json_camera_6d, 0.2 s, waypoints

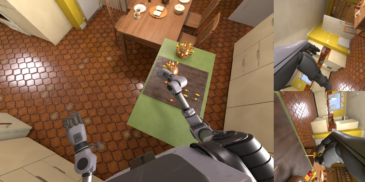R 209 -160 805, 9 -42 90, -94 -32 -5, 3, tips 15 34 124, 21 58 125, 5 45 62, -12 43 56, -28 40 51. L -355 186 549, -63 -27 73, -1 94 34, 96, tips 15 12 123, 26 -105 124, 5 -106 125, -16 -106 122, -40 -102 103. Base. Camera 840, 0 -31 -95
{"right": {"position": [0.209, -0.160, 0.805], "rotation": [-0.315, 0.850, 0.422, -0.945, -0.323, -0.055], "gripper": 0.003, "thumb": [0.015, 0.034, 0.124], "index": [0.021, 0.058, 0.125], "middle": [0.005, 0.045, 0.062], "ring": [-0.012, 0.043, 0.056], "little": [-0.028, 0.040, 0.051]}, "left": {"position": [-0.355, 0.186, 0.549], "rotation": [0.777, -0.209, 0.594, -0.009, 0.940, 0.342], "gripper": 0.096, "thumb": [0.015, 0.012, 0.123], "index": [0.026, -0.105, 0.124], "middle": [0.005, -0.106, 0.125], "ring": [-0.016, -0.106, 0.122], "little": [-0.040, -0.102, 0.103]}, "base": [0.000, 0.000, 0.000]}

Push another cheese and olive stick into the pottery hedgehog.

{"right": {"position": [0.229, -0.158, 0.817], "rotation": [0.101, 0.812, 0.574, -0.994, 0.067, 0.081], "gripper": 0.000, "thumb": [0.016, 0.045, 0.121], "index": [0.020, 0.047, 0.121], "middle": [0.005, 0.044, 0.063], "ring": [-0.012, 0.043, 0.056], "little": [-0.028, 0.040, 0.051]}, "left": {"position": [-0.355, 0.186, 0.550], "rotation": [0.776, -0.209, 0.595, -0.009, 0.940, 0.342], "gripper": 0.096, "thumb": [0.015, 0.012, 0.123], "index": [0.026, -0.105, 0.124], "middle": [0.005, -0.106, 0.125], "ring": [-0.016, -0.106, 0.122], "little": [-0.040, -0.102, 0.103]}, "base": [0.000, 0.000, 0.000]}
